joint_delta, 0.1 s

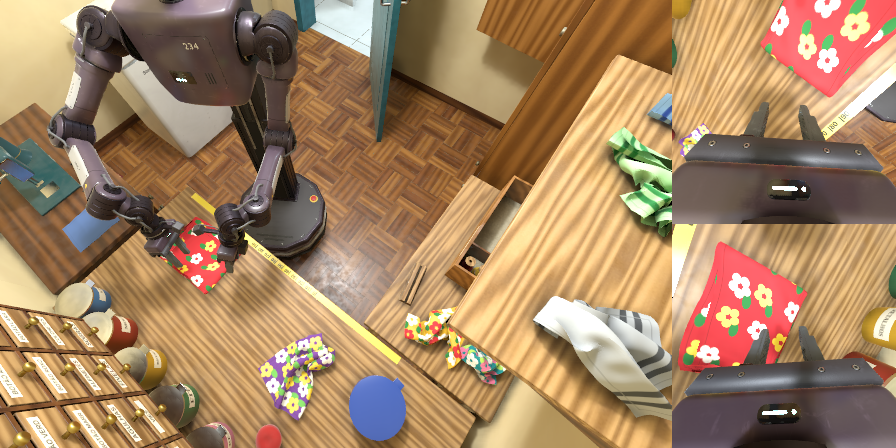R joints 48 32 -60 89 -67 -37 32, 542 -80 949, 30 21 -93, 95 -1 31, 42. L joints 13 -7 1 91 -56 -83 -35, 543 86 947, 30 -21 -93, -95 0 -30, 43. Torso joints 862. Base. Camera 801 474 1879, -41 -8 -91, -11 99 -4

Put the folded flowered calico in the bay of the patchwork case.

R500499500499500500500500 L500500501499501500499500 B501502497
